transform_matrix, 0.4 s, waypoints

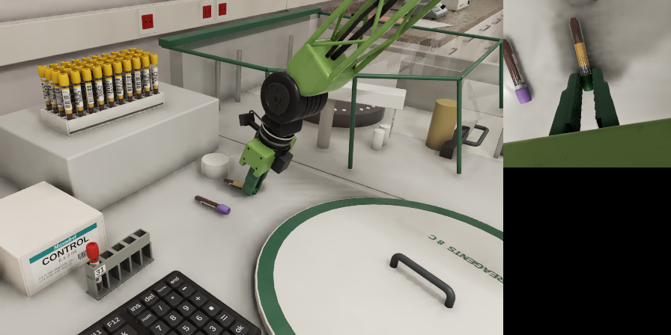R 1012 -78 4, 34 0 -94, 0 -100 0, 16. Camera 575 568 479, 49 -73 -47, -82 -58 4
matrix: 0.939 0.004 0.344 1.012 0.003 -1.000 0.002 -0.078 0.344 -0.001 -0.939 0.004; gripper: 0.016

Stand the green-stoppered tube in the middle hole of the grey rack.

matrix: 0.966 -0.165 0.200 1.012 -0.189 -0.976 0.107 -0.059 0.177 -0.141 -0.974 0.047; gripper: 0.000
